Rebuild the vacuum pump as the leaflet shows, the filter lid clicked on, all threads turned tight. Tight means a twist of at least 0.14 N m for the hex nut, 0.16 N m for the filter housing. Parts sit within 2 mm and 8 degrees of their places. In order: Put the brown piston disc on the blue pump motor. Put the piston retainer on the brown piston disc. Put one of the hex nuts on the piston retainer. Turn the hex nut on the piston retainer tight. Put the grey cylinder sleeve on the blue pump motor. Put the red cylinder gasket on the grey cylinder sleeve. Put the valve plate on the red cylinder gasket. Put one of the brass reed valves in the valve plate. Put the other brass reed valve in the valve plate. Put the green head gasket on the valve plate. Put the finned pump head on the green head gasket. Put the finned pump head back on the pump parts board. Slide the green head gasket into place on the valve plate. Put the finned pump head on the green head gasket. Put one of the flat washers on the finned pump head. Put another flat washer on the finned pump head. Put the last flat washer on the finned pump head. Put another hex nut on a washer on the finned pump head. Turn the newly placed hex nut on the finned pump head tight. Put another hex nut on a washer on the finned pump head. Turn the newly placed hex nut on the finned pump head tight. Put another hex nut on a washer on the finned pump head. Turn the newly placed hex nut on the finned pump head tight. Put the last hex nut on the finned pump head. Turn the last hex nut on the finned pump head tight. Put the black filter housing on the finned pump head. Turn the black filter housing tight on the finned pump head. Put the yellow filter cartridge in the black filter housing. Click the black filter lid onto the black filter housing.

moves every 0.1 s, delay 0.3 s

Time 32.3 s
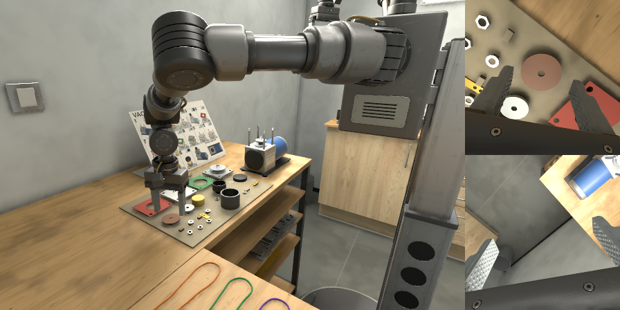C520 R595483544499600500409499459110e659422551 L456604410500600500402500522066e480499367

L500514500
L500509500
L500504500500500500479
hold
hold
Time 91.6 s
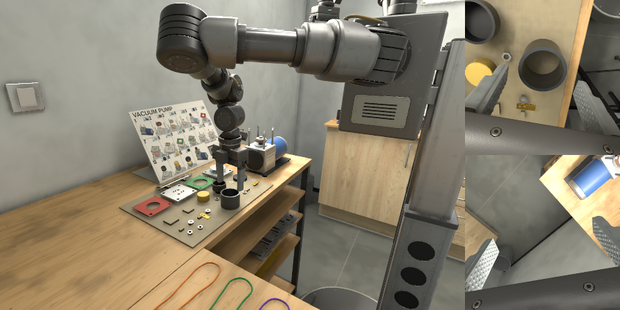C520 R595483544499600500409499459110e659422551 L499595433500600500572500431077e478493386

L501505501
L501511502
L501517501
L500519501
L500517500
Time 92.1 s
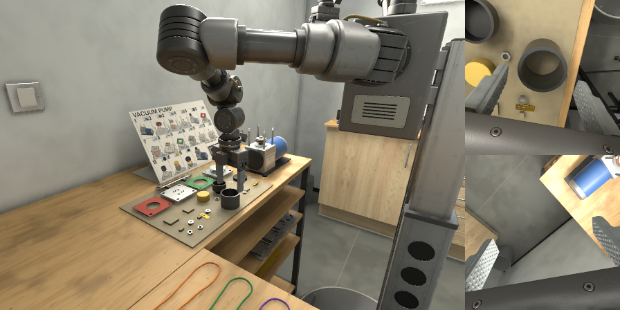C520 R595483544499600500409499459110e659422551 L499596433500600500573500431077e477494387

L500513500
L500507500
L500503500500500500479
hold
hold
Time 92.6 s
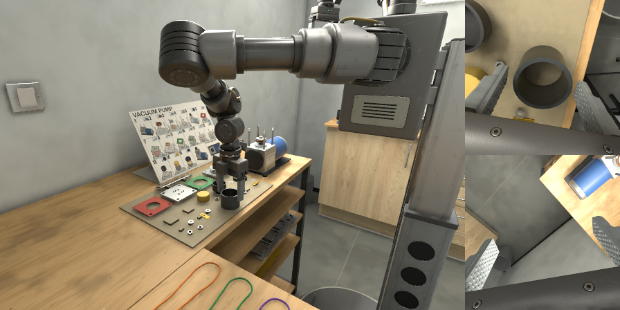C520 R595483544499600500409499459110e659422551 L499604433500600500573500431077e477500388

hold
hold
L500500500500500500494
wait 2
L502487505
L505474512
L511462528
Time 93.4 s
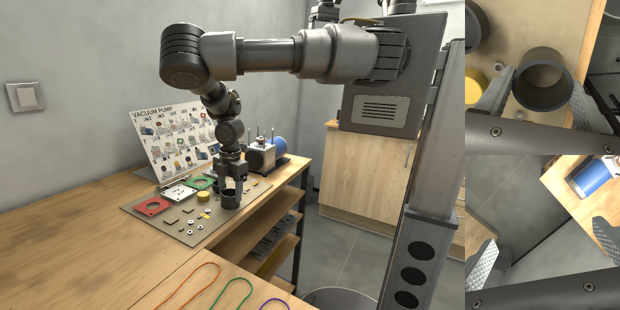C520 R595483544499600500409499459110e659422551 L499605433500600500573500431061e477500388

L518458541e504468542
L521455550e509463553
L522454553
L522454553
L522455552
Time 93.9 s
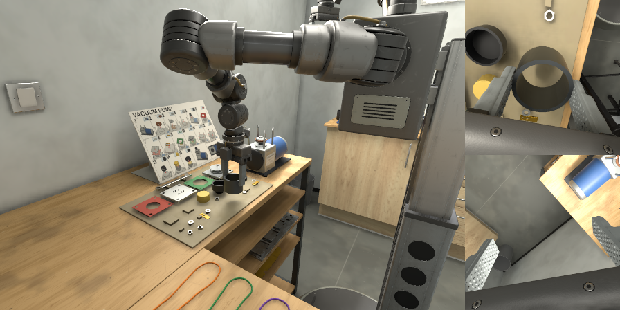C520 R595483544500600500409500459110e659422551 L504590445500600500573500431061e479487402

L522454552
L522455552
L522457554
L523461557e533473544
L525472560e536481548
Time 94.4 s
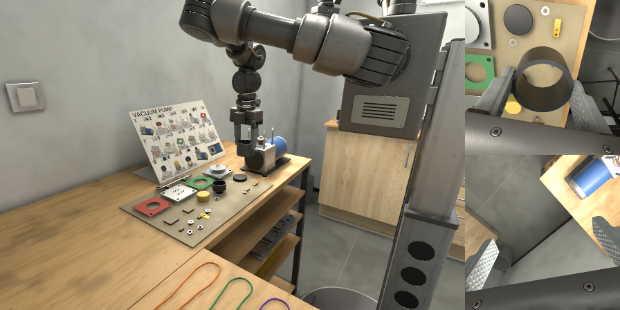C520 R595483544500600500409500459110e659422551 L515568471500600500573500431061e488471425

L526485563
L524503559
L520517550
L512527530
L504531512
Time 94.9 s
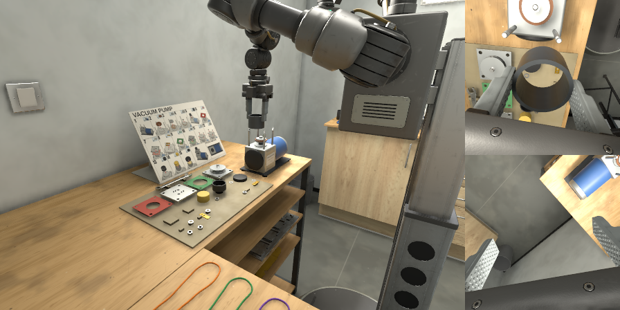C520 R595483544500600500409500459110e659422551 L527554500500600499573499431061e506465448

L499530500
L498525498
L499515498
L500506500
hold
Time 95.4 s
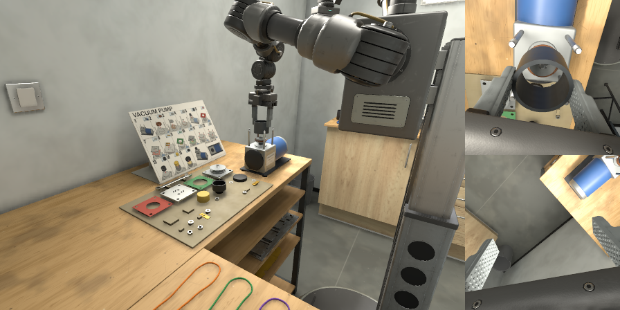C520 R595483544499600500409499459110e659422551 L531567510500600500573500431061e510475457

hold
hold
hold
hold
L500501499
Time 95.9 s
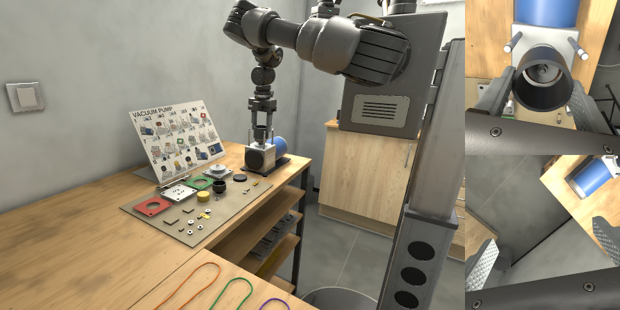C520 R595483544499600500409499459110e659422551 L531569510500600500573500431061e510476457

L501502499
L500504499
L500504500
L500505500
L500505500
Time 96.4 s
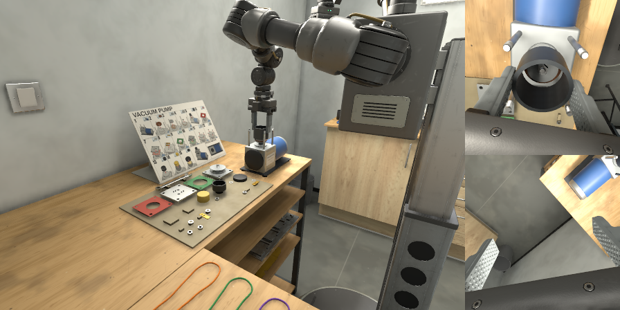C520 R595483544499600500409499459110e659422551 L531570510500600500573500431061e509476457

L500506500
L500500500
hold
hold
hold
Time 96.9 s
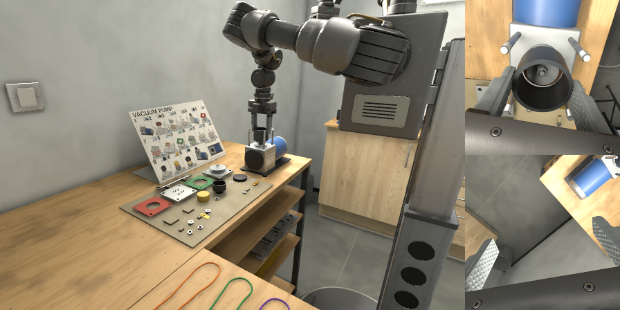C520 R595483544499600500409499459110e659422552 L531571510500600501573500431061e509478457

hold
hold
hold
hold
hold
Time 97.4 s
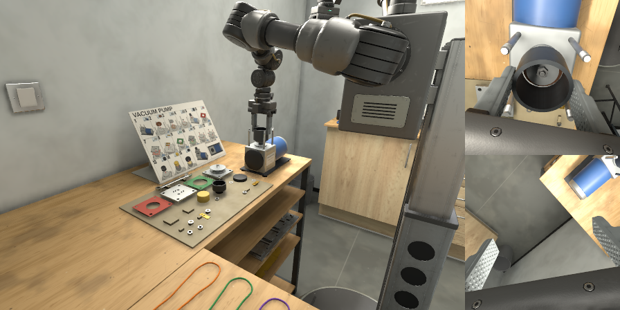C520 R595483544499600500409499459110e659422551 L531572510500600500573500431061e509478458

L500501499
L500503499
L500505499
L500505500
L500506500
L500506500
L500505499
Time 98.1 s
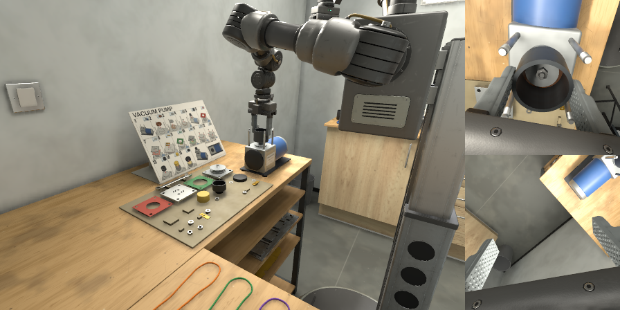C520 R595483544499600500409499459110e659422551 L531573510500600500573500431061e509479458

L500505499
L500505499
L500505499
L500505500
L500505500
